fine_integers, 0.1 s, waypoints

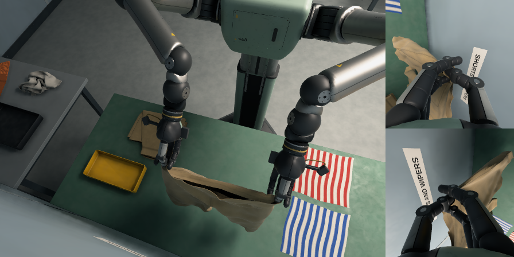R 711 -149 549, 71 -1 -70, -70 -1 -71, 0, tips 0 0 142, 23 -12 140, 0 14 151, -23 -12 139. L 706 199 546, 70 1 -71, 71 1 70, 0, tips 0 -2 140, 23 14 139, 0 -15 150, -23 -2 142. Base. Camera 911 98 1280, -41 -25 -88, -35 93 -10
71116,-14914,54929,-17689,17539,-7428,0,0,5,14202,2303,-1175,13981,0,1409,15084,-2303,-1179,13944,70617,19936,54606,17560,17751,7339,0,0,-165,13961,2303,1357,13911,0,-1456,15030,-2303,-236,14246,0,0,0

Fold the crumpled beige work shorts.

75594,-14684,54083,-17143,17019,-7996,0,0,2057,12727,2303,-1259,13890,0,-1453,13806,-2303,-1204,13852,75101,20059,53899,16979,17166,7994,0,0,-1616,12992,2303,1365,14008,0,1193,13817,-2303,34,14122,-55,2,-1
